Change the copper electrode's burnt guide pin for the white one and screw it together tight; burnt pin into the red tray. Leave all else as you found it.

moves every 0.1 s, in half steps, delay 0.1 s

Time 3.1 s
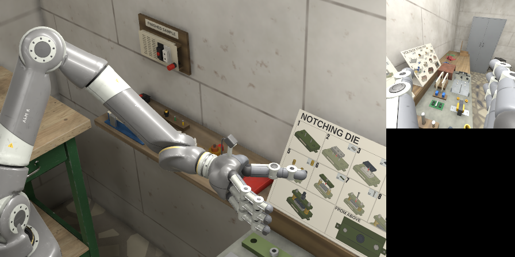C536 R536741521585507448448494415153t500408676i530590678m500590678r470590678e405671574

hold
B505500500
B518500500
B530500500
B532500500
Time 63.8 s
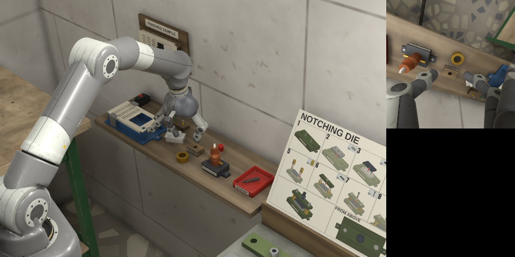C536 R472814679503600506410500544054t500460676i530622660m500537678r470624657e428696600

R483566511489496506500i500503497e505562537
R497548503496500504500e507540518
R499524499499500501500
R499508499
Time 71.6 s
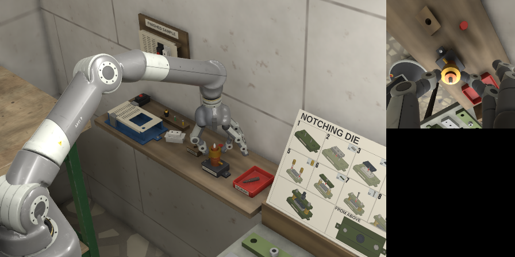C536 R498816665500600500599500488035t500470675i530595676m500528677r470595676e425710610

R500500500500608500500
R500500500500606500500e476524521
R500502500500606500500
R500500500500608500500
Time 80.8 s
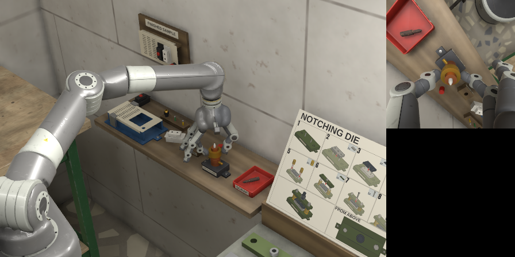C536 R498817666500600500401500490041t500467676i530595677m500531678r470603673e412730621

R501500499500448500500t500495500i500515492m500504500r500511493e503494497
R500500497499424499500i500519489r500516490
R499500499499404499500t500498500i500519489r500518487
R500500500500396500500i500516489m500501500r500512491
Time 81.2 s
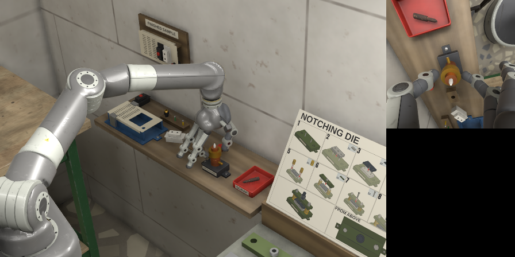C536 R498817666500600500421500439048t500463676i530612667m500534678r470615665e413726620

R500500500500394500500i500511491m500501500r500509492
R500500500500392500500i500507494r500505496
R499498499500394500500i500504496r500504496
R500498500500394500500
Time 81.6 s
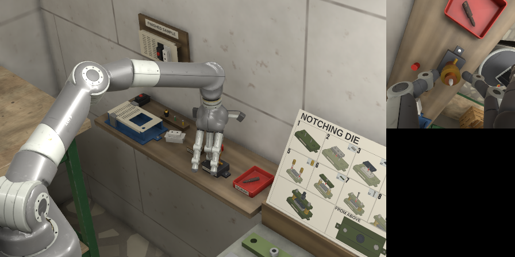C536 R498817666500600500481500402049t500463676i530623659m500535678r470623659e416721618

R500498500500394500500
R500500500500394500500i500501499e516482487
R500500500500394500500
R500500500500396500500
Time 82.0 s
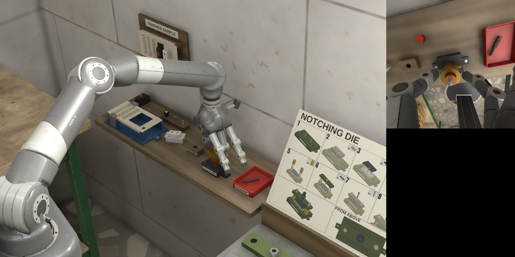C536 R498817666500600500559500419049t500463676i530624657m500535678r470624657e420716614

R501498499500394500500
R500500497500394500500
R500498500500394500500
R500500500500394500500
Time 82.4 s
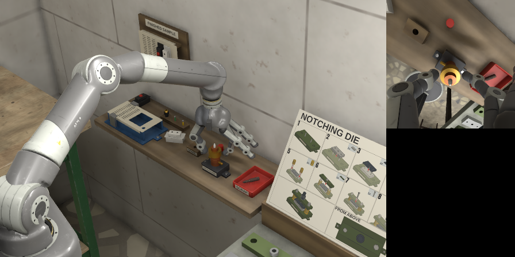C536 R498817666500600500599500487049t500463676i530624657m500535678r470624657e424712610

R500498500500394500500
R499500499499394501500e517492486
R500500500500394500500
R500500500500396500500
